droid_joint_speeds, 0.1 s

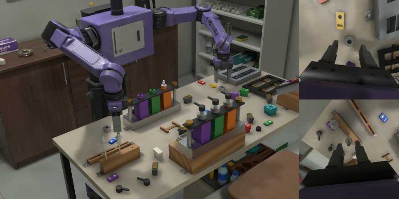R joints 132 45 28 76 -29 -86 -21, 569 -409 181, 0 0 -100, -83 56 0, 34. L joints 83 82 84 114 -68 -94 28, 430 376 62, 0 0 -100, 55 84 0, 58. Torso joints 737. Base. Camera 1576 -1066 926, -68 56 -47, 65 76 -5

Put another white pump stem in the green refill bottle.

[-0.14, 0.01, -0.04, 0.05, -0.12, 0.25, -0.07, 0.64, 0.00, 0.02, 0.00, 0.02, 0.00, 0.00, 0.00, 0.39, 0.000, 0.000, 0.000, 0.00]
